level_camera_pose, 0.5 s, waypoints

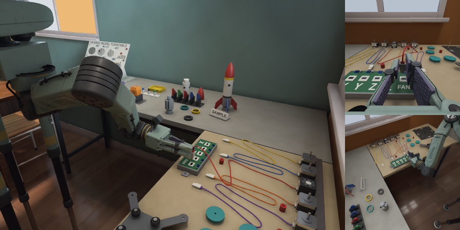R 57 427 635, 87 10 -48, -48 0 -88, 14. Base. Camera 502, 0 43 90, 100 -1 0
R514607409587510452452500412014 B500500500

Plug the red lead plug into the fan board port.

R513610408587507451450500413000
